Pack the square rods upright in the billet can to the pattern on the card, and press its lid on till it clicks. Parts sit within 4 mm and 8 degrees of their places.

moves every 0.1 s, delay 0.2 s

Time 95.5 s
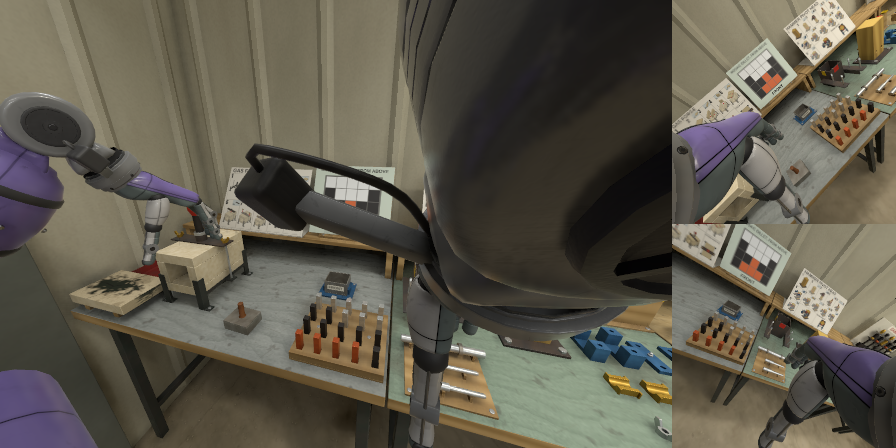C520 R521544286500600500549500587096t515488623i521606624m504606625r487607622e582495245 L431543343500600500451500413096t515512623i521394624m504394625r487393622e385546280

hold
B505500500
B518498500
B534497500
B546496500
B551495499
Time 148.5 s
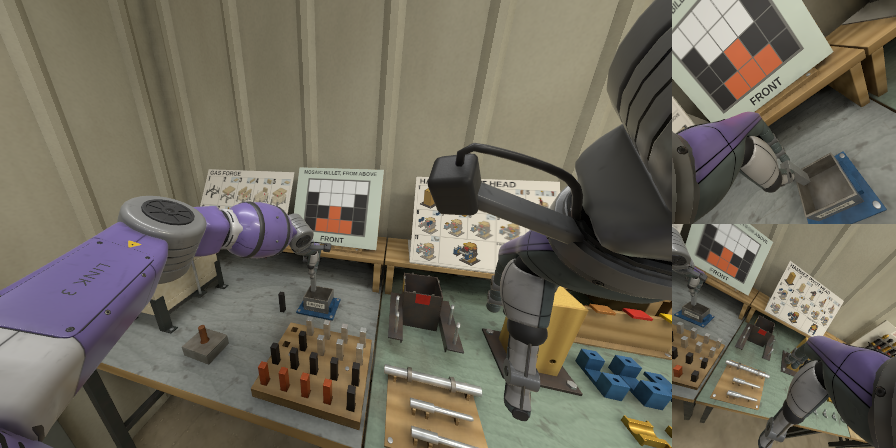C520 R540544291500600500549500587096t515488623i521606624m504606625r487607622e596502235 L480602408496600507482506402003t515467624i516443625m507455564r490458556e439532320

L500512505
L502507506501500499500t503479492i504520491m500500499r500499500
L502502505t501493498i501507498m500500499r500499500
L500502502t500501500i500499500m500500501r500501500
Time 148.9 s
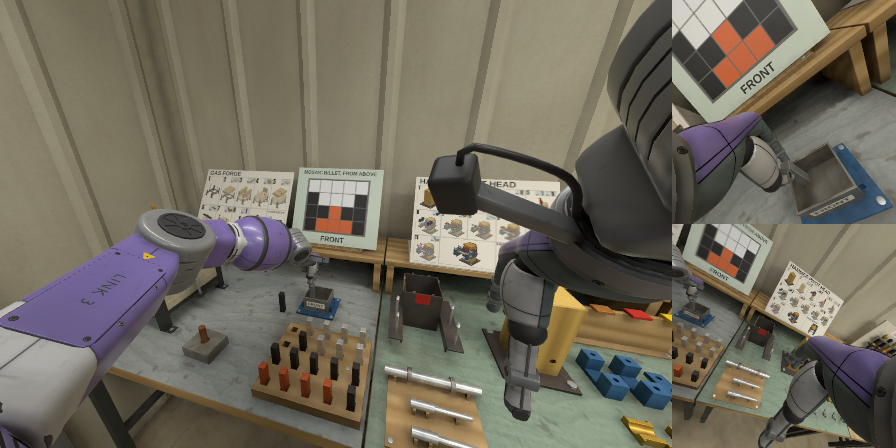C520 R540544291500600500549500587096t515488623i521606624m504606625r487607622e596502235 L480609410497600508482508402003t515467624i516443625m507455563r490458556e441536321

Lt500501500i500499500m500500501r500501500
L500501500t500502500i500499500
Lt500502500i500499500
Lt500506500i499494499m500500501r500500502
Li499492499m500501505r500501505
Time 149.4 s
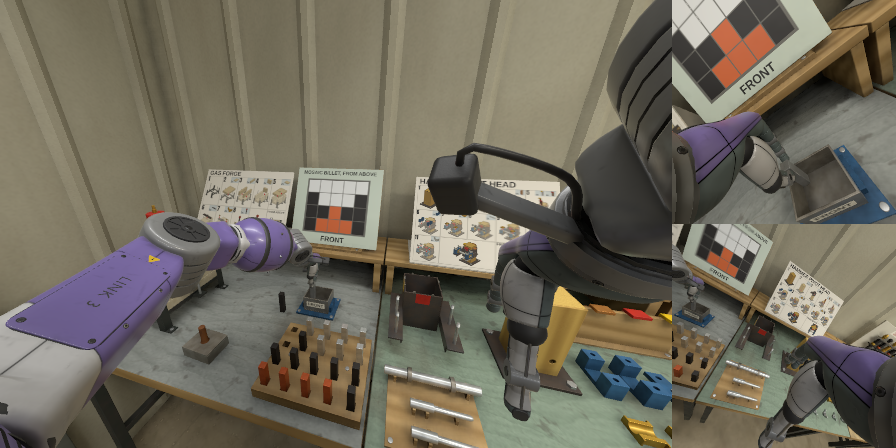C520 R540544291500600500549500587096t515488623i521606624m504606625r487607622e596502236 L480609411497600509482508402006t515469624i516441626m507455564r490458556e442537321

Lt500502500i499494500m499500505r500501505
L500499500m499500504r500501506
L500492500m499499504r500501505
L498484499i500501500m500500502r500501504
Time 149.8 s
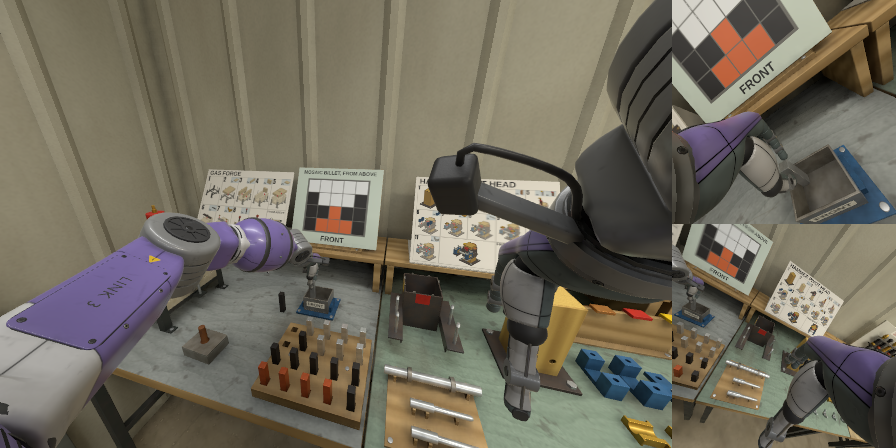C520 R540544291500600500549500587096t515488623i521606624m504606625r487607622e596502236 L480609411497600509482508402014t514474624i515433625m506456568r490459561e442537321

L484484491499501499500m500500502
L466490482498502499500m500500502r500500501
L453497476498502498500e445494483
L452501474498502498500m500500502e445500479
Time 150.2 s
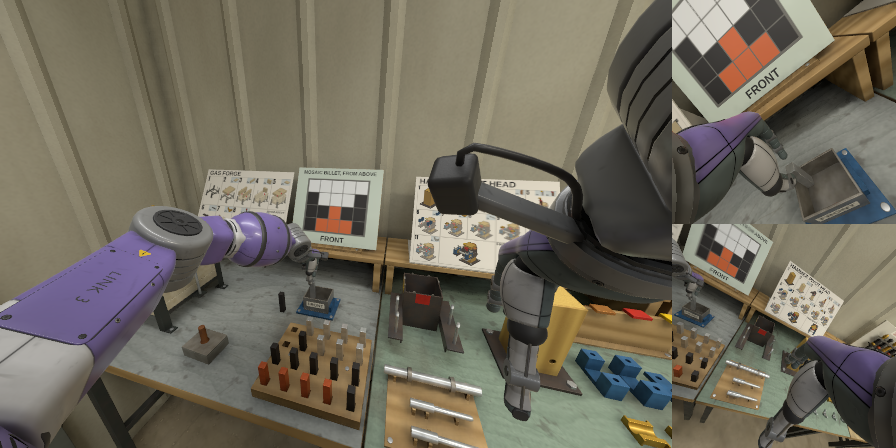C520 R540544291500600500549500587096t515488623i521606624m504606625r487607622e596502235 L476604408498600508481507402014t515473624i515433626m506456571r490460565e432532319

L461507479497503498500m500500502
L474512486497503498500
L488517493m500500501
L495518497t500499500i500503500
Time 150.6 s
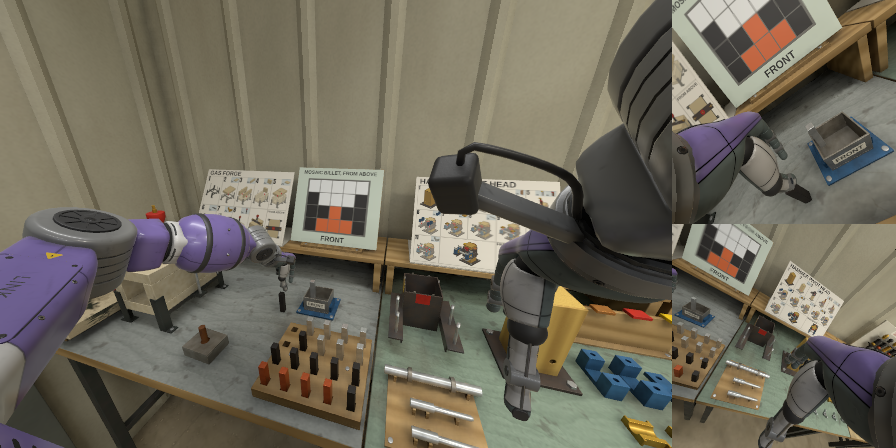C520 R540544291500600500549500587096t515488623i521606624m504606625r487607622e596502236 L459605399501600505478505403013t515473624i515433626m506456573r490460566e416533312

L500513500t500496500i500506500
L501507501
L500503500t501496501i501506500
Lt501497500i501506500
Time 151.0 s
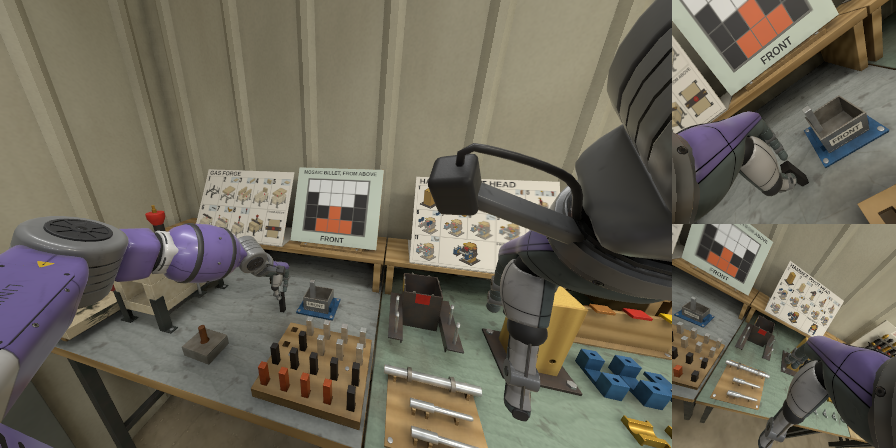C520 R540544291500600500549500587096t515488623i521606624m504606625r487607622e596502235 L457611398501600504477504403009t515471624i515437626m506456574r490460566e416535312

Lt500496500i501506500
Lt500496499i500504499
L500499500t501485495i502514494m500500498r500500498
L500491500t502475491i504523489m500500497r500500497
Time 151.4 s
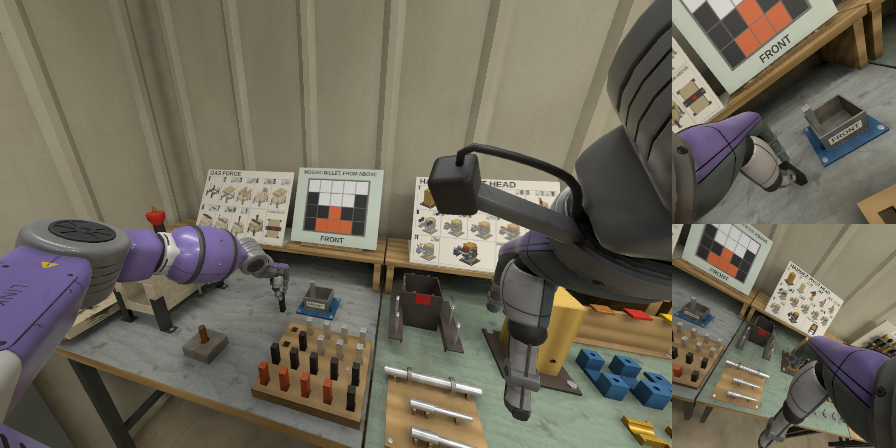C520 R540544291500600500549500587096t515488623i521606624m504606625r487607622e596502236 L457612398501600504477504403005t515469625i516441626m506456574r490460566e416535312

L500481500t503472488i505527486m500500497
L500473500i505526487m500500497r500500497
L500471500i503527487m500500497r500500497
L501469500t505473489m500500497
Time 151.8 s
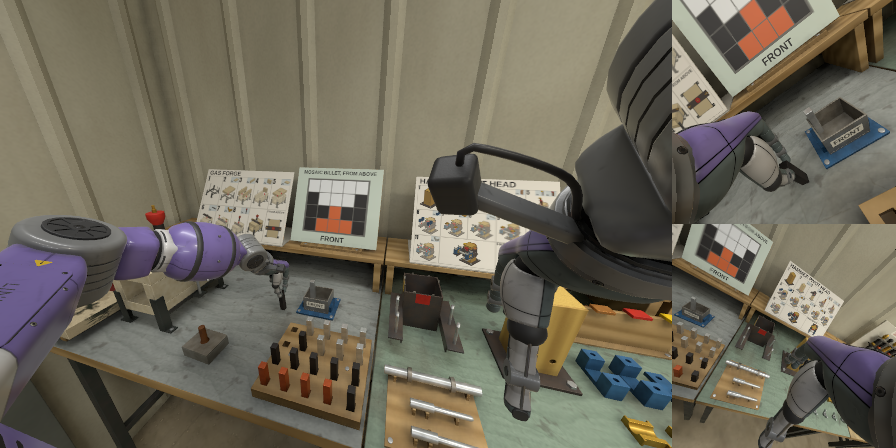C520 R540544291500600500549500587096t515488623i521606624m504606625r487607622e596502235 L457607398501600504477504403002t514466624i518443625m506456571r490460563e414533311

L503469500m500500497r500500497
L516472502501500502500
L532474505503499505500t506473489m500500497r500499497
L547483507504498506500
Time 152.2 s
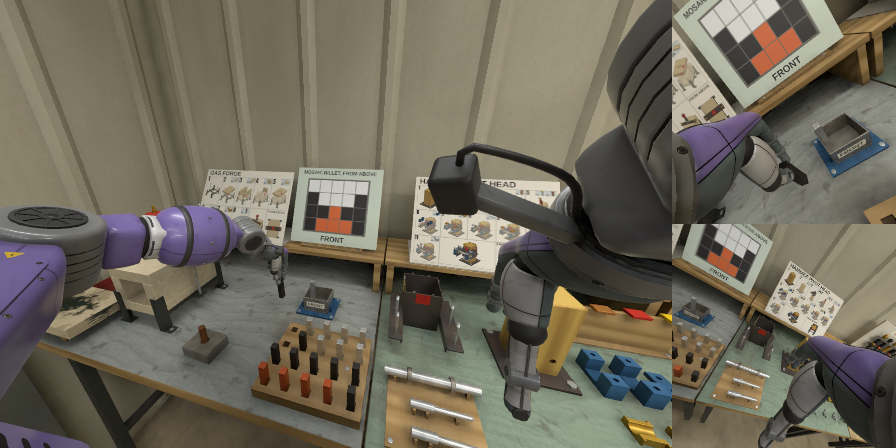C520 R540544291500600500549500587096t515488623i521606624m504606625r487607622e596502236 L457594398501600504477504403002t513466624i517443625m506456567r490460559e414528310

L552493509505498506500m500500497
L546502507505498506500m500499498r500499499
L532504505505498505500
L516503502503499503500
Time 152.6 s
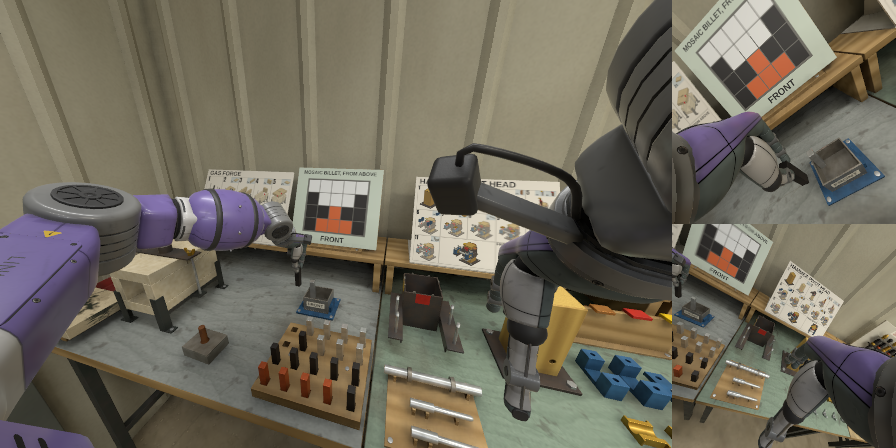C520 R540544291500600500549500587096t515488623i521606624m504606625r487607622e596502236 L476589401493599510479508403002t514466624i517443625m506456564r490459557e429524317

L506501501t506472489m500500499r499498499
hold
hold
L501514500501497502500e505508503
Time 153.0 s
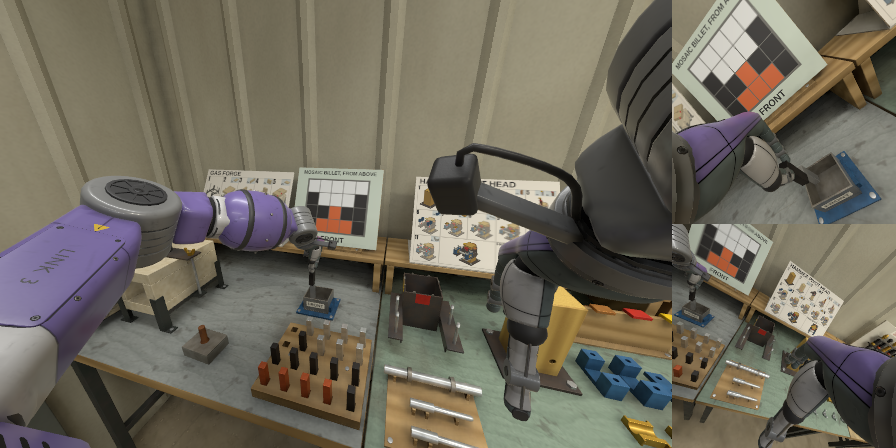C520 R540544291500600500549500587096t515488623i521606624m504606625r487607622e596502236 L482590402489598513480511403002t515466624i517443626m506455563r490457556e434524318

L501528501503493504500
L501536500503494504500
L500533500503498504500
L500528499503500504500
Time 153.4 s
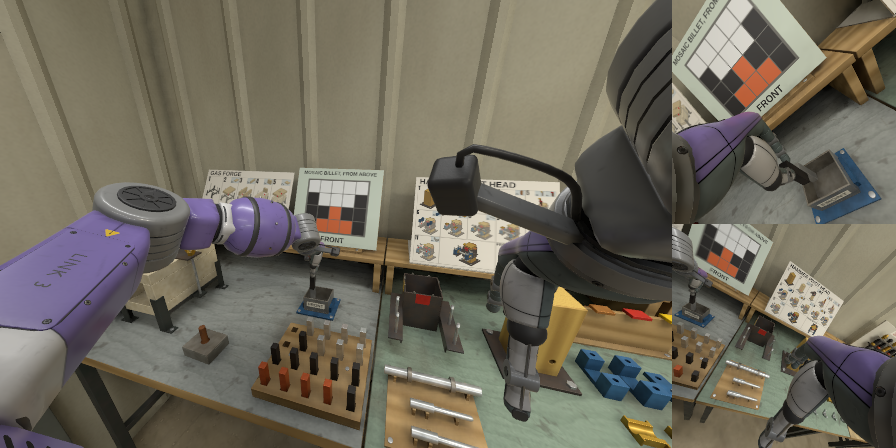C520 R540544291500600500549500587096t515488623i521606624m504606625r487607622e596502236 L482598403485598515485513402002t515466624i517443626m506455563r489456555e438528320

L501522500503500504500
L502513507499500503500
L502506513495500502500
L501502511494500499500
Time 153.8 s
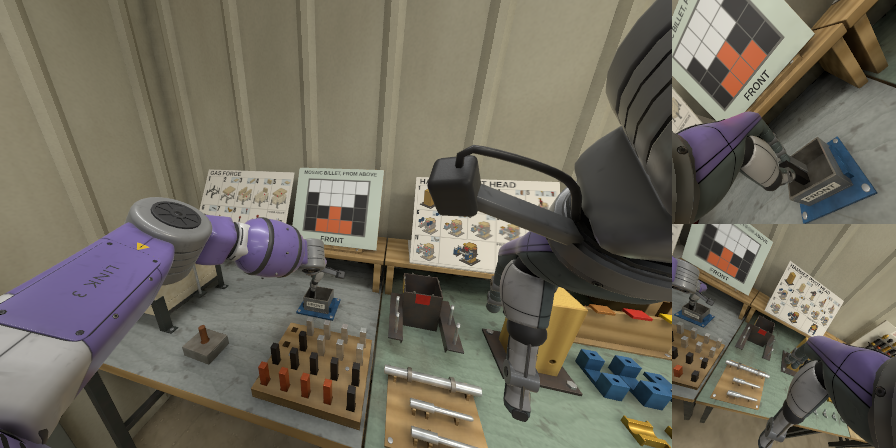C520 R540544291500600500549500587096t515488623i521606624m504606625r487607622e596502236 L482608403479596518485515402002t516466624i517443626m506455563r489456555e443533321

L499501505496500497500
hold
hold
hold
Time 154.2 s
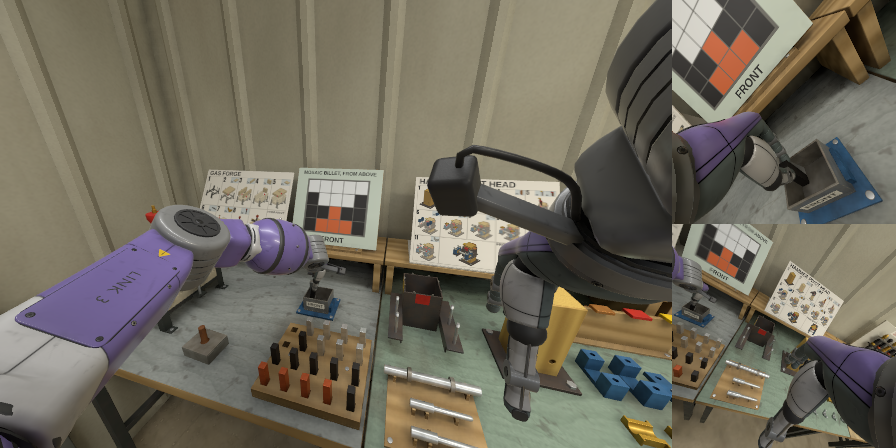C520 R540544291500600500549500587096t515488623i521606624m504606625r487607622e596502236 L482609406481597511485509401002t515466624i517443626m506455563r489456555e445534322

Lt504479492i503521491
Lt502493498i501507498
Lt500501500i501500500
Lt500501500i501499500
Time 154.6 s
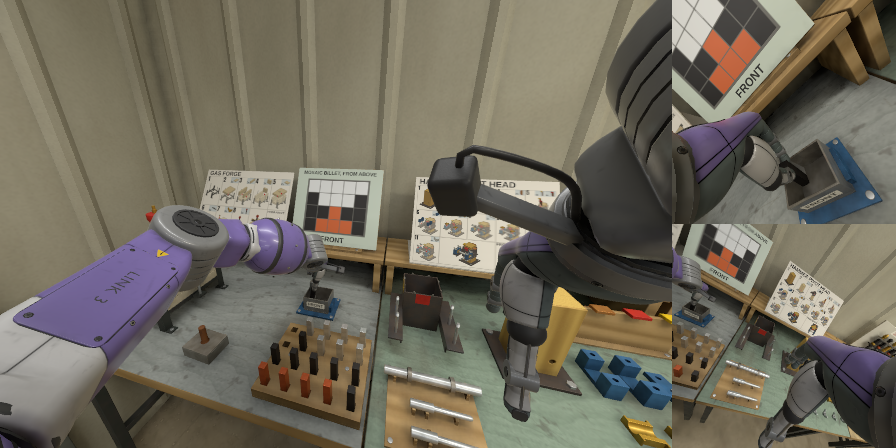C520 R540544291500600500549500587096t515488623i521606624m504606625r487607622e596502236 L482609406481597511485509401003t515466624i516442626m506455563r489456555e445534322

Lt500502500i500499500
Lt500502500i500498500
Lt500504500i499495499m500500502r500501502
Lr501502505
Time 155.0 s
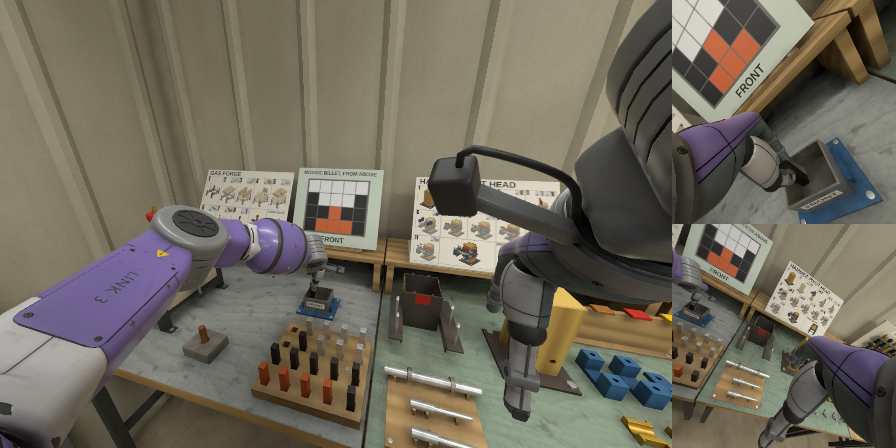C520 R540544291500600500549500587096t515488623i521606624m504606625r487607622e596502236 L482609406481597511485509401006t515469624i517440626m506455563r489456555e445534322

Lt500501500m500501507r501503506
Li499499500m500501504r501502507
Lm500501507r500501505
Lm500500505r500500504
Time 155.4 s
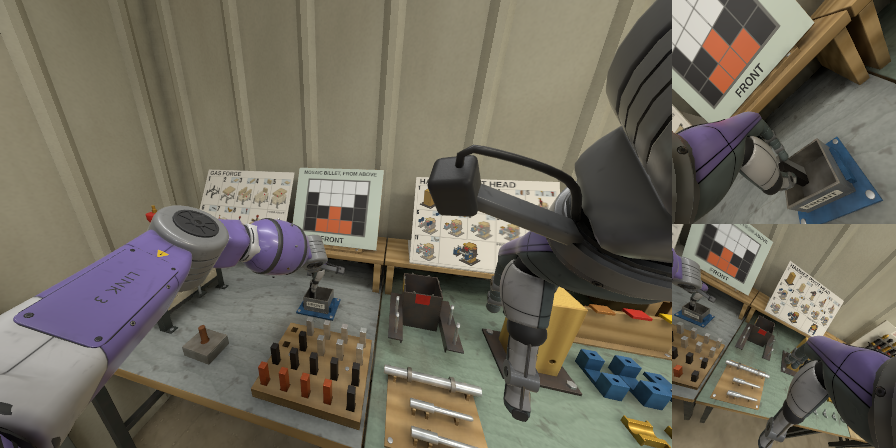C520 R540544291500600500549500587096t515488623i521606624m504606625r487607622e596502236 L482610406481597511485509401011t515471624i516435625m506456567r490459561e445534322

Li499500500m500500505
hold
hold
L499491500
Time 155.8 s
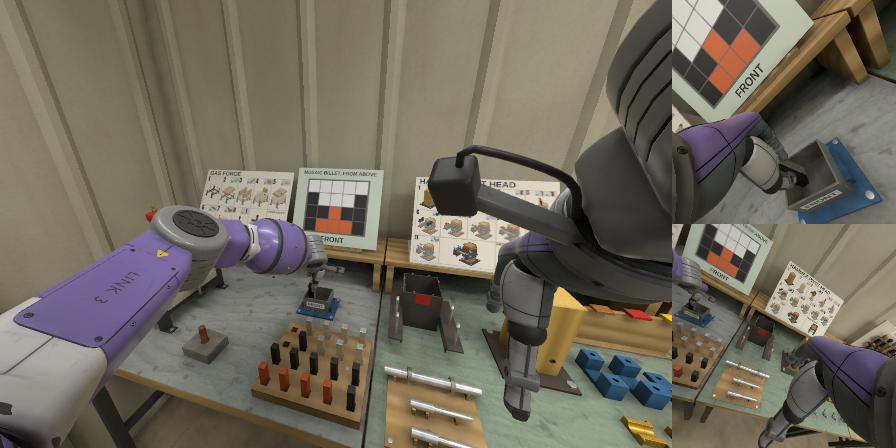C520 R540544291500600500549500587096t515488623i521606624m504606625r487607622e596502236 L482610406481597511485509401010t515471624i515436625m507457573r490459566e445534322

L498483497499500499500t500502500i499498501
L494480483499501498500
L489484466498502497500
L485491454498502496500i500500499
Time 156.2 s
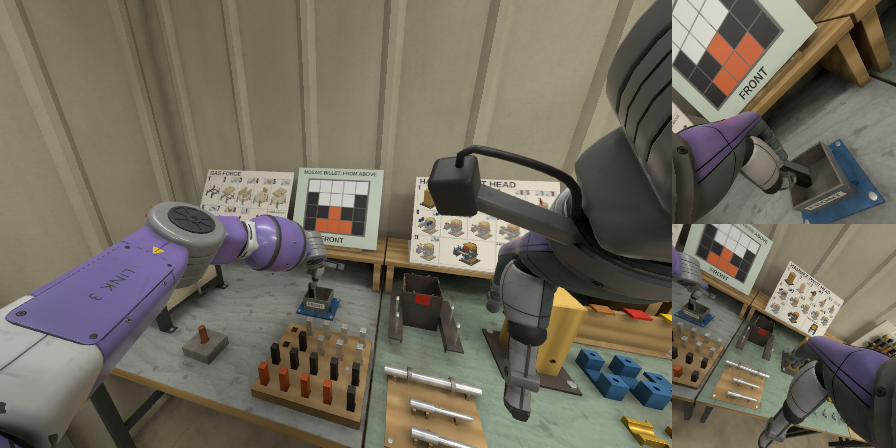C520 R540544291500600500549500587096t515488623i521606624m504606625r487607622e596502235 L482605405482598511485508401012t515472624i515434626m507457574r490459566e441530321

L484497448498502495500
L483500445497502495500e447502478
L482501443497502496500
L483501445497502496500
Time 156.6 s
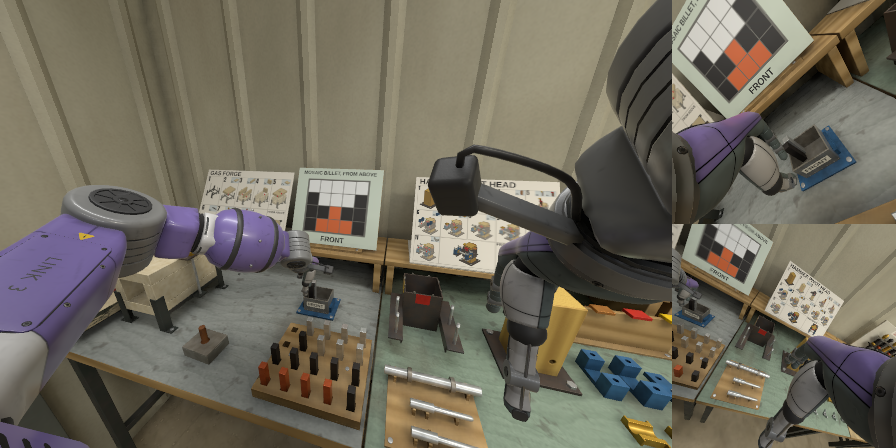C520 R540544291500600500549500587096t515488623i521606624m504606625r487607622e596502236 L476602386488599510483508402013t515473624i515434625m507456574r490459566e419526313

L483501445497502495500
L483502444497502495500
L484503448498503496500
L487508460498503496500
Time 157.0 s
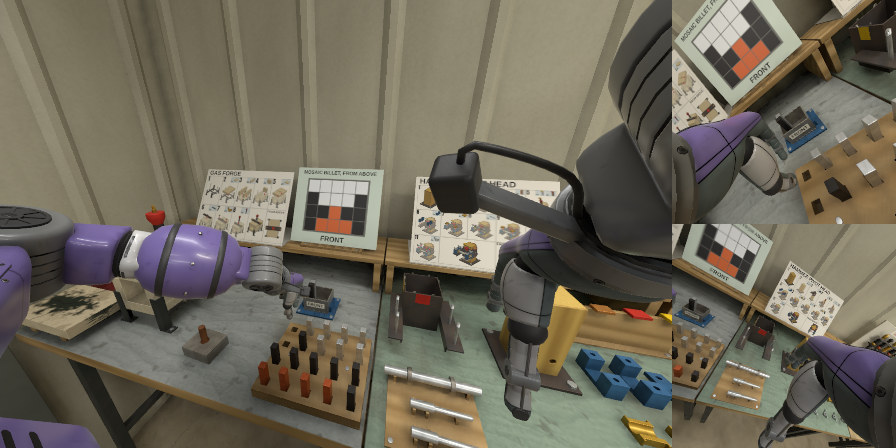C520 R540543291500600500549500587096t515488623i521606624m504606625r487607622e596502235 L469601363495600507480506402013t515473624i515434625m507456574r490459566e400532301

L492514475497502496500
L496519487
L499518496t500497500i500502500
L499513500t500495500i501504500
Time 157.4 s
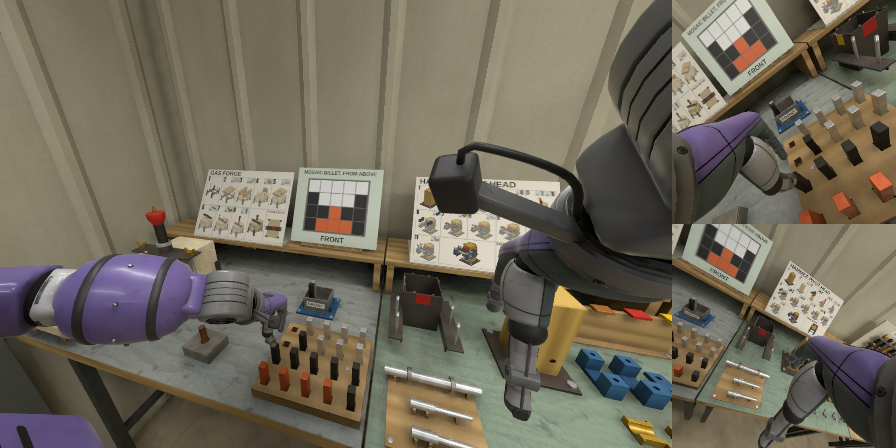C520 R540543291500600500549500587096t515488623i521606624m504606625r487607622e596502236 L465605348501600505477505403013t515473624i515434625m507456574r490459566e392538292

L499507500t500495500
L500502500t500496500i501504500
Lt500496500i500504500
Lt500496500i500504500
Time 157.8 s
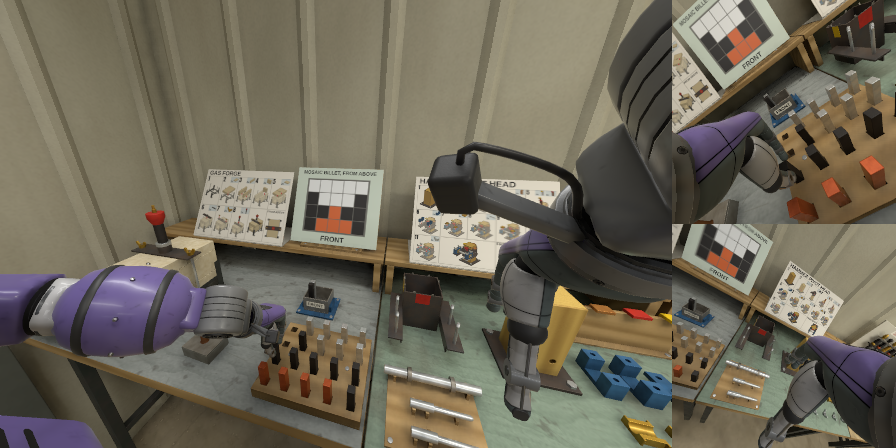C520 R540543291500600500549500587096t515488623i521606624m504606625r487607622e596502235 L464610348501600504478504403006t515468624i516437625m507456574r490459566e393538293

Lt499500500i500501500
Lt501490497i502509497m500500499r500500499
Lt502480492i503519492m500500497r500500497
L500499500t503472488i504526488
